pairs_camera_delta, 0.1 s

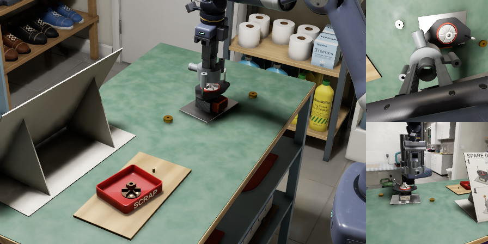R 74 -170 1716, -3 84 53, 50 -45 74, 31. Camera 969, 3 -84 -54

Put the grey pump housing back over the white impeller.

position x=+9 y=-39 z=+29 rotation rx=+0.2 ry=+5.0 rz=+3.3 grip=-31
